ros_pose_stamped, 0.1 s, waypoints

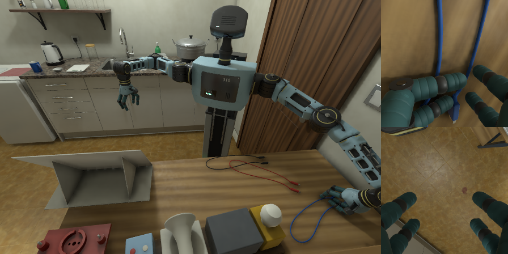R 236 -499 172, 0 -1 -100, 98 -22 0, 64, tips 19 -40 131, 19 40 131, -19 40 131, -19 -39 131. L 365 597 6, -31 -27 -91, -54 -73 40, 11, tips 19 40 131, 19 13 111, -19 3 123, -19 34 131. Base. Camera 942 157 697, -74 -28 -61, -36 93 2
right_pose: {position: {x: 0.2360, y: -0.4994, z: 0.1719}, orientation: {x: 0.781, y: 0.624, z: -0.001, w: 0.004}}
right_gripper: {position: 0.0637}
right_thumb: {thumb_x: 0.0186, thumb_y: -0.0399, thumb_z: 0.1313}
right_index: {index_x: 0.0186, index_y: 0.0400, index_z: 0.1311}
right_middle: {middle_x: -0.0186, middle_y: 0.0402, middle_z: 0.1310}
right_ring: {ring_x: -0.0186, ring_y: -0.0394, ring_z: 0.1315}
left_pose: {position: {x: 0.3646, y: 0.5971, z: 0.0061}, orientation: {x: 0.926, y: -0.314, z: -0.104, w: 0.183}}
left_gripper: {position: 0.0106}
left_thumb: {thumb_x: 0.0186, thumb_y: 0.0402, thumb_z: 0.1315}
left_index: {index_x: 0.0186, index_y: 0.0134, index_z: 0.1108}
left_middle: {middle_x: -0.0186, middle_y: 0.0030, middle_z: 0.1231}
left_ring: {ring_x: -0.0186, ring_y: 0.0343, ring_z: 0.1309}
base: {forward: 0.0000, left: 0.0000, turn_left: 0.000}

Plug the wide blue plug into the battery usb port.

right_pose: {position: {x: 0.2364, y: -0.5002, z: 0.1718}, orientation: {x: 0.778, y: 0.628, z: 0.002, w: 0.000}}
right_gripper: {position: 0.0631}
right_thumb: {thumb_x: 0.0186, thumb_y: -0.0399, thumb_z: 0.1312}
right_index: {index_x: 0.0186, index_y: 0.0400, index_z: 0.1315}
right_middle: {middle_x: -0.0186, middle_y: 0.0408, middle_z: 0.1306}
right_ring: {ring_x: -0.0186, ring_y: -0.0397, ring_z: 0.1315}
left_pose: {position: {x: 0.3639, y: 0.5955, z: 0.0031}, orientation: {x: 0.926, y: -0.314, z: -0.104, w: 0.183}}
left_gripper: {position: 0.0102}
left_thumb: {thumb_x: 0.0186, thumb_y: 0.0400, thumb_z: 0.1314}
left_index: {index_x: 0.0186, index_y: 0.0137, index_z: 0.1108}
left_middle: {middle_x: -0.0186, middle_y: 0.0031, middle_z: 0.1230}
left_ring: {ring_x: -0.0186, ring_y: 0.0342, ring_z: 0.1309}
base: {forward: 0.0001, left: 0.0005, turn_left: -0.001}
